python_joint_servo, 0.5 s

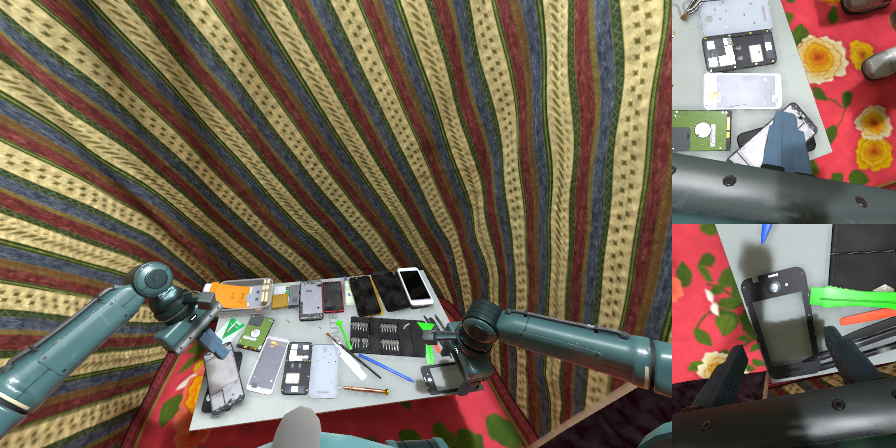R joints 35 59 -73 98 57 -64 -48, 362 -322 299, 0 0 -100, 100 0 0, 78. L joints 33 40 -41 88 80 -92 89, 415 198 405, -25 -44 -86, -86 50 0, 0. Torso joints 13. Base. Camera 115 -10 954, 79 -9 -61, -12 -99 0
right.servo_j([0.611, 1.035, -1.269, 1.709, 1.003, -1.121, -0.834])
right.gripper.move(0.078)
left.servo_j([0.571, 0.698, -0.712, 1.531, 1.394, -1.611, 1.557])
left.gripper.move(0.000)
torso.move(0.013)
base.move(0.000, 0.000, 0.000)

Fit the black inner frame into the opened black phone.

right.servo_j([0.585, 0.980, -1.282, 1.623, 0.976, -1.074, -0.848])
